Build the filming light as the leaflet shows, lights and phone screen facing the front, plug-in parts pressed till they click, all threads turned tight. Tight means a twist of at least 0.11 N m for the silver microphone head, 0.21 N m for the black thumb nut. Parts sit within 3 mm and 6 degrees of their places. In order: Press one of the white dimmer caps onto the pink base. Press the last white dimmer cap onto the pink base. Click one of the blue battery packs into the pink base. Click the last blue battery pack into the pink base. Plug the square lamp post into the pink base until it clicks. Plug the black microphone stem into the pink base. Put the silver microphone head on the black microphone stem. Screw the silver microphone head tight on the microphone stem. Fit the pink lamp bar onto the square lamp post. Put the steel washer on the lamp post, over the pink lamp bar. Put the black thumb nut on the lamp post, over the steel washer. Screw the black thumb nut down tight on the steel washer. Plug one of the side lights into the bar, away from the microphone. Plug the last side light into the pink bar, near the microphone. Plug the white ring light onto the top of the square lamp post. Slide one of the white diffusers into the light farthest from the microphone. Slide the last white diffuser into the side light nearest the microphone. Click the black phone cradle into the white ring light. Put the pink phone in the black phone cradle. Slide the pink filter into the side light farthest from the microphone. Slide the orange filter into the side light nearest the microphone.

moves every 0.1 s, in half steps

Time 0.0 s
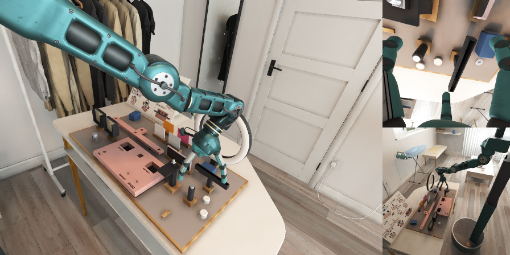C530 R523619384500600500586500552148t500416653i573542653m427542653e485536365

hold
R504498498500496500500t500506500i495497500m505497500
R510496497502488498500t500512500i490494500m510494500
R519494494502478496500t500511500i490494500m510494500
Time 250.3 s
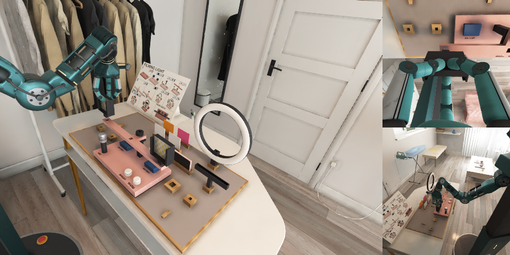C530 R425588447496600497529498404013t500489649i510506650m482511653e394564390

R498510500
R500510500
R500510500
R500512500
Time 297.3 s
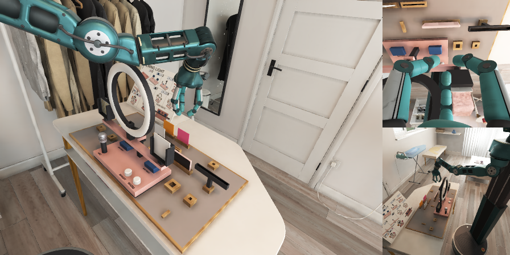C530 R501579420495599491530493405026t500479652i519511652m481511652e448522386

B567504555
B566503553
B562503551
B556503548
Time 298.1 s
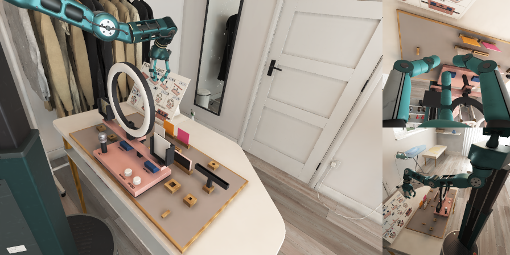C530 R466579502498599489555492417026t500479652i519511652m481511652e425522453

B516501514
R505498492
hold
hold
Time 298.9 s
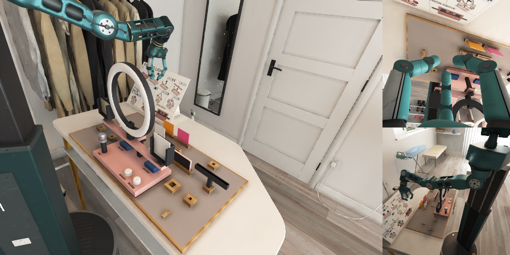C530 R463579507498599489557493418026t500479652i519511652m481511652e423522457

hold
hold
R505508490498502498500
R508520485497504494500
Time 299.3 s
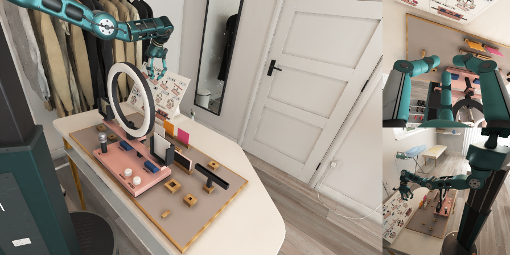C530 R464579506499599489557492418026t500479652i519511652m481511652e422523457

R513540469493508487500
R521556454490512481500
R524566440488514477500
R525568434488514477500
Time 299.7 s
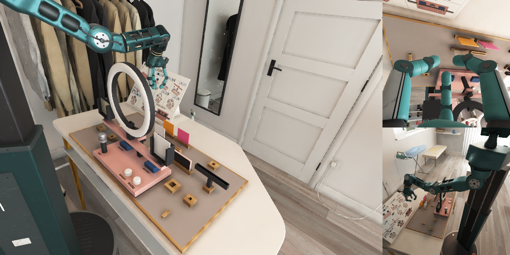C530 R468590496510598482548479415026t500479652i519511652m481511652e418535452

R523572432490512477500
R523574430492512475500
R521572430492512475500
R519570432492512475500
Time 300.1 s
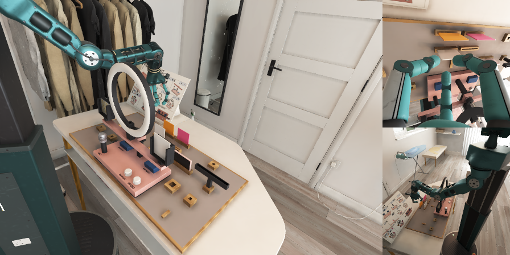C530 R473606481525593474535466413026t500479652i519511652m481511652e411549443

R515566433492512477500
R510560439492510479500
R506542456495506485500
R505526472497502492500
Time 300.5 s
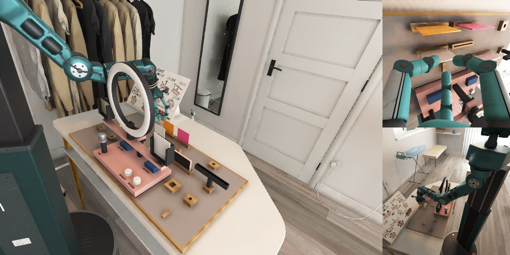C530 R476619468536588467523458412026t500479652i519511652m481511652e404557436

R503512488
hold
hold
R498500500
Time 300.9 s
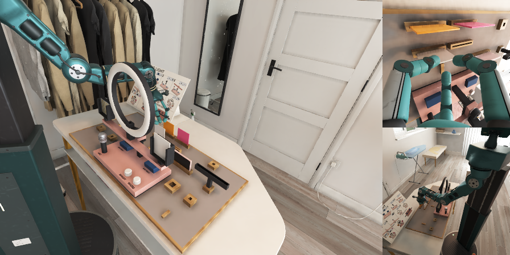C530 R477620466537587466522457413026t500479652i519511652m481511652e403558435

hold
R498506500
R500514500
R500524500
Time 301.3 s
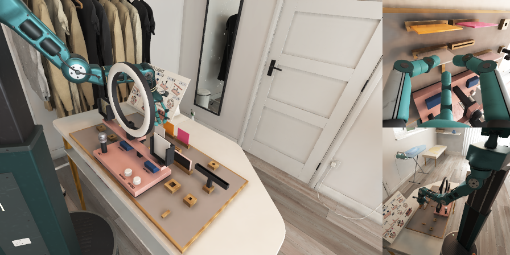C530 R477623466537587466522457413026t500479652i519511652m481511652e403558435

R502532498502500498500t500503500i498499500m502499500
R502530496t500505500i496498500m504498500
R502522496
R502510498500500500500t500505500i496498500m504498500
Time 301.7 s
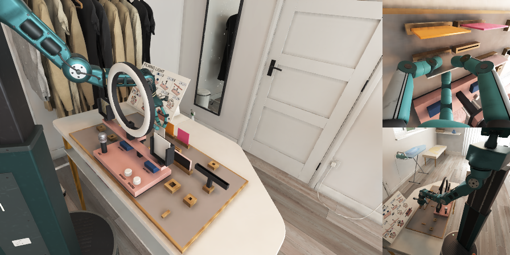C530 R477628465537587467522457412018t500484652i516509652m485509652e404557435

Rt500505500i496498500m504498500
Rt500505500i496498500m504498500
Rt500505500i496498500m504498500
Rt500505500i496498500m504498500
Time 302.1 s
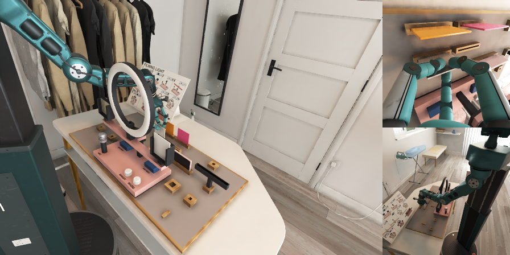C530 R477628465537587467522457412008t500490653i511506652m489507652e404557435

Rt500505500i496498500m504498500
Rt500499500i496497500m500500499
Ri495497500
Rt500499499m500500499
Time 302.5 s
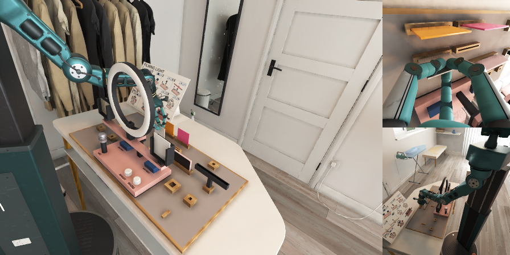C530 R477628465537587467522457412005t500490653i507504653m488507652e404557435

Rt500505498i497498497m505497498
R500498500t500509497i493496495m510494496
R500486500t500511495i490494492m513493493
R498472502i490494493
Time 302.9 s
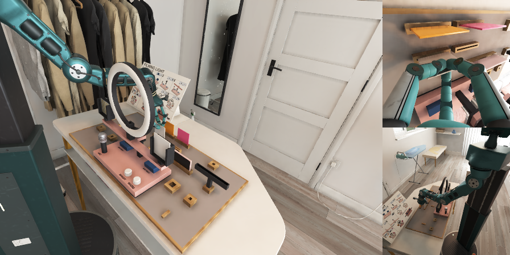C530 R477626466537587467522457412001t500493652i506504652m490506652e404557435

R493464505
R485460511498502500500
R463462527496504502500t500508496
R442466543496506504500
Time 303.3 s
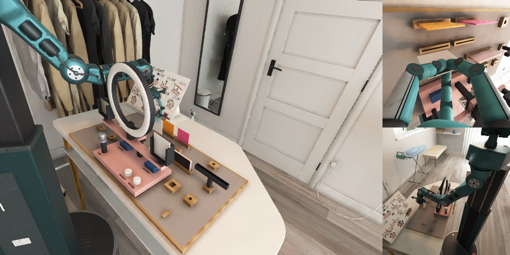C530 R471618470536587465521456413001t500493652i506504652m490506652e401559436

R425470551494508501500
R414474556494510501500
R410476554496510502500
R409476549496510500500
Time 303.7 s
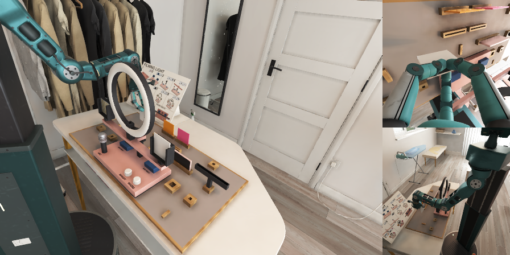C530 R452612481533585460515453413001t500493652i506504652m490506652e392561441

R407476547496510498500
R405478545496510498500
R403478543498508498500
R404478541500508498500
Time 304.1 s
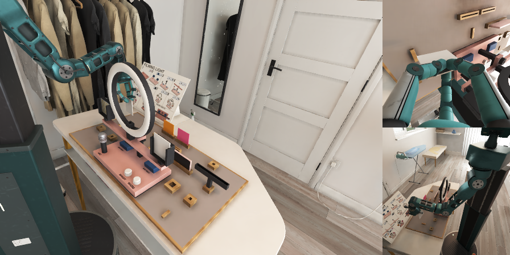C530 R431607491532584456508452413001t500493652i506504652m490506652e383563445

R404480537500508498500
R402478537500508498500
R402476537502506498500
R404476537502504498500
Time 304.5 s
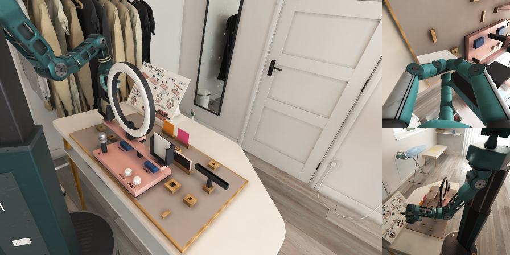C530 R410602499532584456503453412001t500493652i506504652m490506652e374563448

R410478535502502498500
R418478534502500498500
R439482526502498498500
R462488518
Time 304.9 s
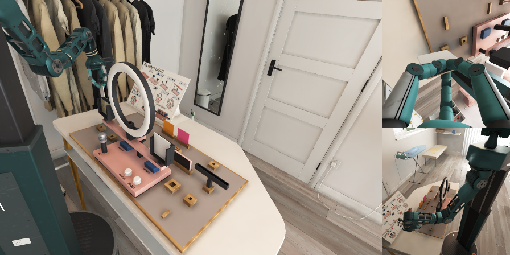C530 R394598506534584457503454411001t500493652i506504652m490506652e367562452

R485494509500498500500
hold
hold
hold
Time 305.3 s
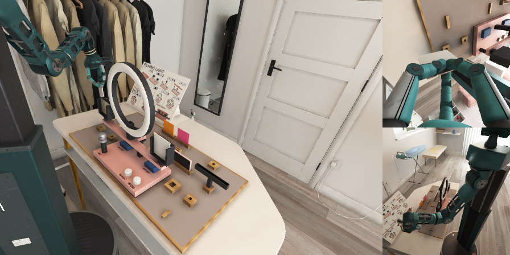C530 R393597506534584457503454411001t500493652i506504652m490506652e366562453

B499500500
B495500502
B487500506
B477500512
